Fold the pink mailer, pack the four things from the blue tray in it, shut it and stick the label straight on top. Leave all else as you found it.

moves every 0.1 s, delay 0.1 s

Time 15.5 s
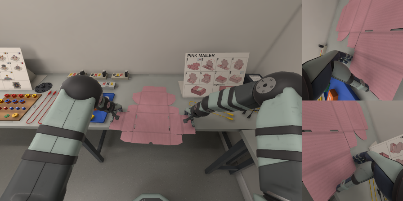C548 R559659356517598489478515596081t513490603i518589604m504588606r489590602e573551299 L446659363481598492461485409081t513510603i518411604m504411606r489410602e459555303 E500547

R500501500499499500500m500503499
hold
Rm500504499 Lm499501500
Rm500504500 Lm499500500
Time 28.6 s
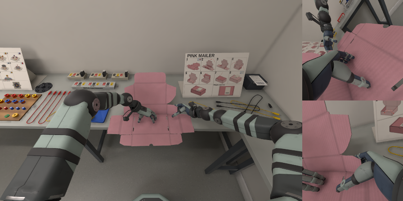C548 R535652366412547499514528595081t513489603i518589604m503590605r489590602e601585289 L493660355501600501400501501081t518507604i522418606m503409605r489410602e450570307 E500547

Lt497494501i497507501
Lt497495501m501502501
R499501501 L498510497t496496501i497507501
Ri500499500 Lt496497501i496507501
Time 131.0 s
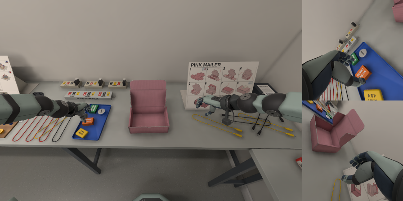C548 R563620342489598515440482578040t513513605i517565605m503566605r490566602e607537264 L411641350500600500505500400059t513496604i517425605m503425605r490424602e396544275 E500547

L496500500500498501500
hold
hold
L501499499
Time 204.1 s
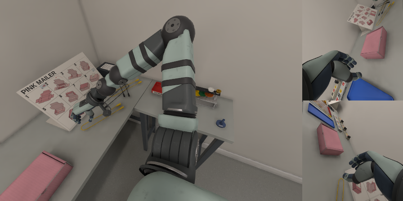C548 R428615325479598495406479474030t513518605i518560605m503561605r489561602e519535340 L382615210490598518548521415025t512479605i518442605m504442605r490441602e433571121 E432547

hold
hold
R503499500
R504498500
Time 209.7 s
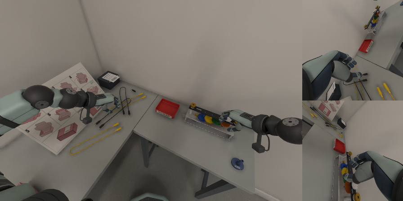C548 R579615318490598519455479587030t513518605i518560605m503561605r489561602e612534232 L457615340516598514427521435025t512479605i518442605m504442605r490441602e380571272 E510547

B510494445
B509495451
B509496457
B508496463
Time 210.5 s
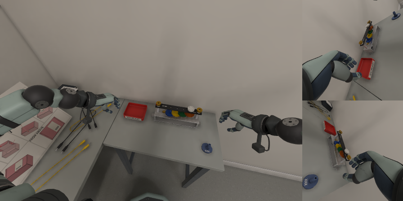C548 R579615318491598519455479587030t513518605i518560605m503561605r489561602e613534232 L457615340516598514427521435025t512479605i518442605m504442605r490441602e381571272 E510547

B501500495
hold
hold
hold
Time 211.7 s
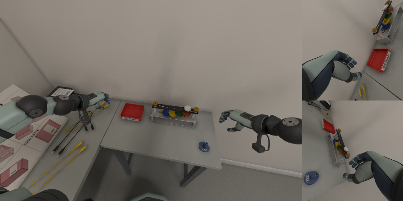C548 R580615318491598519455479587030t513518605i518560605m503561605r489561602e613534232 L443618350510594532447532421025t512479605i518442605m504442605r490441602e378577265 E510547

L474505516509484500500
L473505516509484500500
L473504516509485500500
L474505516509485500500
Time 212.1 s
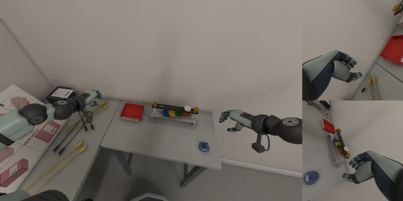C548 R580615318491598519455479587030t513518605i518560605m503561605r489561602e613534232 L431620358500589545467543416025t512479605i518442605m504442605r490441602e377579261 E510547

L474505516509484500500
L475504516509484500500
L474505516509484500500
L474505516509484500500
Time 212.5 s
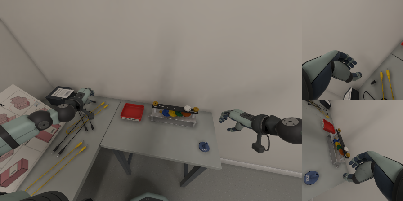C548 R580615319491598519455479587030t513518605i518560605m503561605r489561602e613534232 L419622366488582555488554417025t512479605i518442605m504442605r490441602e377580263 E510547

L474505516509485500500
L475504517509485500500
L474504517509484500500
L475504517509484500500
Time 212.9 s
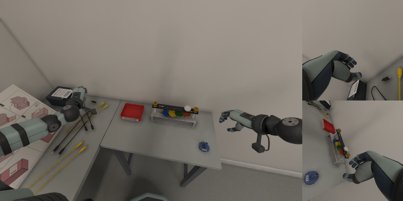C548 R580615318491598519455479587030t513518605i518560605m503561605r489561602e613534232 L406624374474575561507565424025t512479605i518442605m504442605r490441602e380579270 E510547

L475505517509484500500
L475505517509485500500
L474505517509485500500
L474504517509484500500e517512525
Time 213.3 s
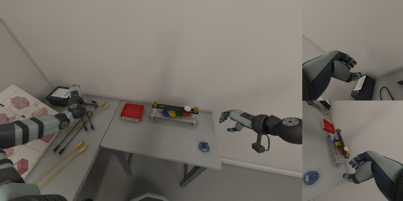C548 R580615318491598519455479587030t513518605i518560605m503561605r489561602e613534232 L394627382460567563524574437025t512479605i518442605m504442605r490441602e386580282 E510547

L475504517509484500500
L475505518508484500500
L476504517508485500500
L486502508505491500500
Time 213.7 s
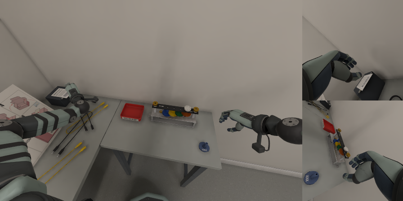C548 R580615318491598519455479587030t513518605i518560605m503561605r489561602e613534232 L382629390445559559537581455025t512479605i518442605m504442605r490441602e394585292 E510547

L495500501
hold
hold
hold
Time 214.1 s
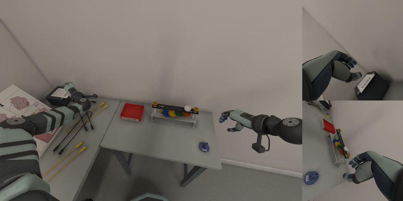C548 R580615318491598519455479587030t513518605i518560605m503561605r489561602e613534232 L378629393440556557541583461025t512479605i518442605m504442605r490441602e397588295 E510547

hold
L498515501
L494531502
L490534502
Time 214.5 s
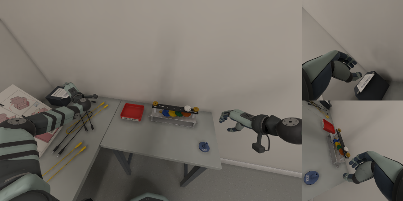C548 R580615318491598519455479587030t513518605i518560605m503561605r489561602e613534232 L378632393440556557541583461025t512479605i518442605m504442605r490441602e398590295 E510547

L488528502
L486516502
L484505502
L483499502
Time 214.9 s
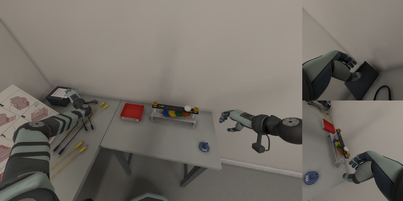C548 R580615318491598519455479587030t513518605i518560605m503561605r489561602e613534231 L373644394440556557540583461025t512479605i518442605m504442605r490441602e403598297 E510547

L485498501
L491499500
L497499499
hold
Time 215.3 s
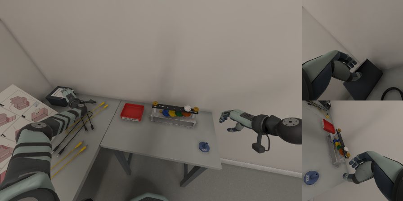C548 R580615318491598519455479587030t513518605i518560605m503561605r489561602e613534232 L366644396440556557540583461025t512479605i518442605m504442605r490441602e404599298 E510547

L500498499t501497500i500501500m500502500r500502500
Lt501494500i500504500m500505500r500505500
Lm500505500r500505500
Lt500494500i500504500m500505500r500505500
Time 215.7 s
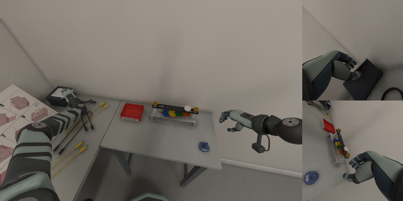C548 R580615318491598519455479587030t513518605i518560605m503561605r489561602e613534232 L366644396440556557540583461019t513476605i518444605m504445605r490444602e404599298 E510547

Lt500494500i500504500m500505500r500506500
Lt500494500i500504500m500505500r500506500
Lt500494500i500504500m500505500r500506500
Lt500494500i500505500m500505500r500506500
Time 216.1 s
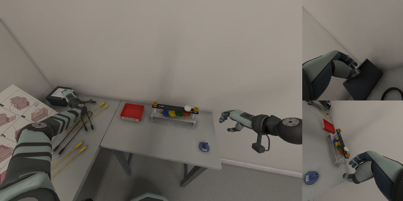C548 R580615318491598519455479587030t513518605i518560605m503561605r489561602e613534232 L366644396440556557540583461007t513469605i518449605m504451605r490451603e404599298 E510547

Lt500495500i500505500m500505500r500506500
Lt500498499i500505500m500501499
Li500505500r500501499
Lt500493498i499502499m500503499r500502499
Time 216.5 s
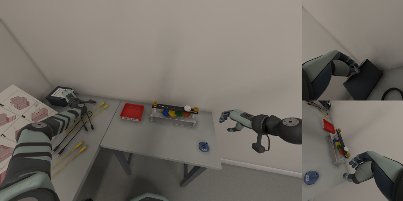C548 R579615318491598519455479587030t513518605i518560605m503561605r489561602e613534232 L366644396440556557540583461001t513467606i518454606m503453606r490456603e403599298 E510547

Lt501485496i499504498m500505499r500503499
Lt502479492i499507496m500506498r500502499
L500498499t502478491i499509496m500507497r500503498
L499492499t502481492m501508496r501504498
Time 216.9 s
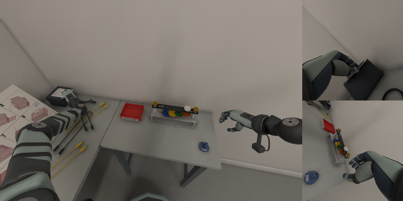C548 R579615318491598519455479587030t513518605i518560605m503561605r489561602e612534232 L366644396440556558540583462000t513464605i517454605m503453606r489456603e403599298 E510547

L499483499t502483493i500511496m501509496
L500472499r501502499
L502464499i500512495m500506497e486482493
L502460499e487482490
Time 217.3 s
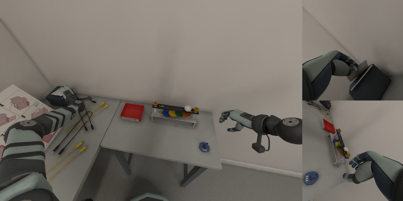C548 R580615318491598519455479587030t513518605i518560605m503561605r489561602e613534231 L366635396440556557540583461000t513462604i518454605m504455605r490460601e400594296 E510547

L500462499
L500476499
hold
L500499499
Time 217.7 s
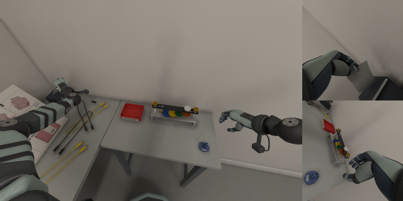C548 R580615318491598519455479587030t513518605i518560605m503561605r489561602e613534232 L366623396440556557541583461000t513463604i519454605m503455605r490459601e395587293 E510547

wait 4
L500498499
hold
hold
L500499498
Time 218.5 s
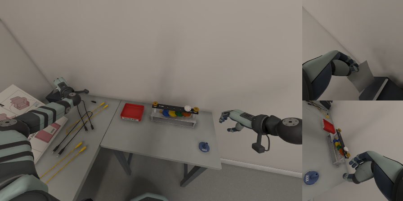C548 R580615318491598519455479587030t513518605i518560605m503561605r489561602e613534232 L366623396440556557541583461000t513463604i519454605m503455605r490459601e395587293 E510547

hold
L502490498500501500500t501485494m501507496r500499500
L506473496
L515466489500504500500
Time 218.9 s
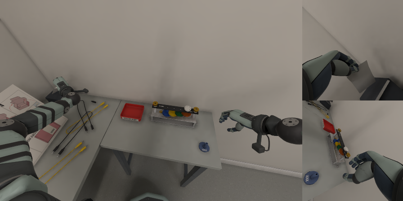C548 R580615318491598519455479587030t513518605i518560605m503561605r489561602e613534232 L367620395441556558540583461000t513463605i519454605m504455605r490459601e394586292 E510547

L527472479500510500500
L535479471499513500500
L537484469499514500500
L539486469499515500500
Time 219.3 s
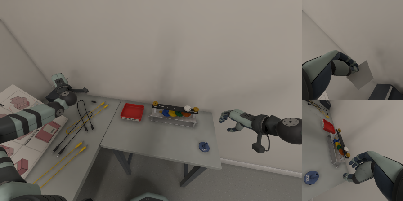C548 R580615318491598519455479587030t513518605i518560605m503561605r489561602e613534232 L379609386450557565534582455000t513463605i519455605m504455605r490458601e386579282 E510547

L540488470499515500500
L540488471499515500500
L540489471499516500500
L541491474499517500500
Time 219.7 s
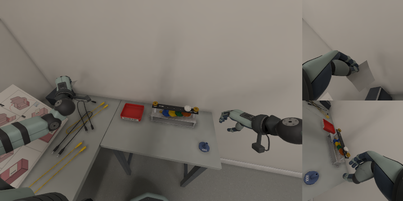C548 R580615318491598519455479587030t513518605i518560605m503561605r489561602e613534232 L397604374466558574523581446000t513463605i519455605m504455605r490458601e380579270 E510547

L542493476499518500500
L541495479499518500500
L541497482499518500500
L540498484499518500500
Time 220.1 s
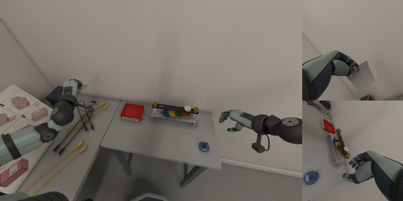C548 R580615319491598519455479587030t513518605i518560605m503561605r489561602e613534232 L416601364487559579508580441000t513463605i519455605m504455605r490458601e377581261 E510547

L540499484499518500500
L539499484499518500500
L539498485499518500500i498510496m500508495r500499500
L540498485499518500500
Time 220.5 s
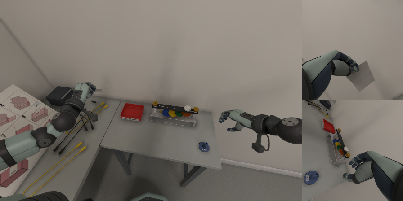C548 R580615319491598519455479587030t513518605i518560605m503561605r489561602e613534232 L434601357508561579491579440000t513463605i518455605m504455605r490458601e376582257 E510547

L540499485498517500500
L539499485498517500500
L539499486499518500500
L540499485499518499500
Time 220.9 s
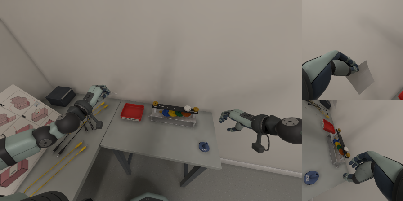C548 R580615319491598519455479587030t513518605i518560605m503561605r489561602e613534232 L453600351528563573475578443000t513463605i517454605m504456605r490457601e376582258 E510547

L540498485499518499500
L540498485499518500500
L540498486499518500500
L531499489499514500500e507496519
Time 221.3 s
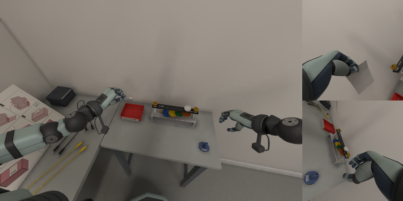C548 R580615319491598519455479587030t513518605i518560605m503561605r489561602e613534232 L471600344547563561460577450000t513463605i517454605m504456605r490457601e378579265 E510547

L514500494
hold
L499498499500500500500
L499499499
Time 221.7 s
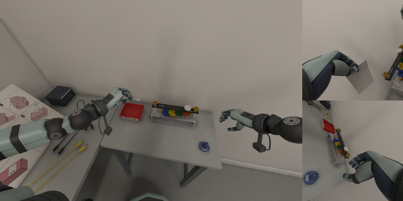C548 R580614318491598519455479587030t513518605i518560605m503561605r489561602e612534232 L477599342552564556456577453000t513463605i517454605m504456605r490457601e379577270 E510547

Lt502486494i500511495r500499500
B500500501
B499501506
B497501513
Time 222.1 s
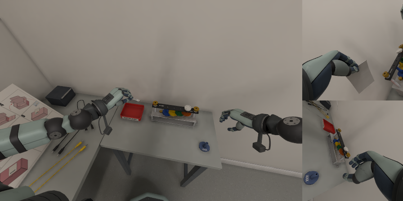C548 R579614318491598519455479587030t513518605i518560605m503561605r489561602e612534231 L477599342552564556456577453000t513463605i517455605m504456605r490457601e379577270 E510547

B496502520
B495502526
B494503532
B492503539
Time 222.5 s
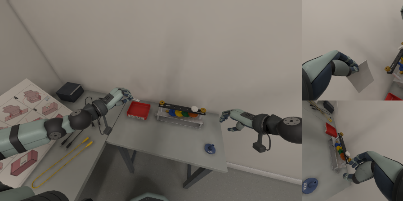C548 R580614318491598519455479587030t513518605i518560605m503561605r489561602e613534230 L477599342552564556456577453000t513463604i518455605m504456605r490457601e380577272 E510547

B491504545
B490504551
B489504555
B488505561
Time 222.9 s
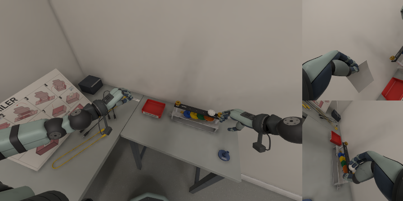C548 R580614318491598519455479587030t513518605i518560605m503561605r489561602e613534229 L477599342552564556456577453000t513463604i518455605m504456605r490457601e381577273 E510547

B488505564
B487505569
B486506572
B485506576
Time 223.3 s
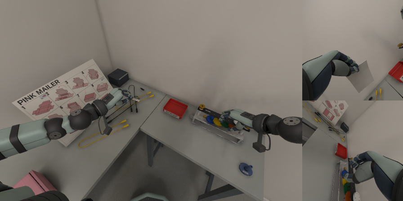C548 R579614318491598519455479587030t513518605i518560605m503561605r489561602e613534229 L477599342552564556456577453000t513463604i518455605m504456605r490457601e382577274 E510547

B485506577
B484506580
B483506582
B484506582
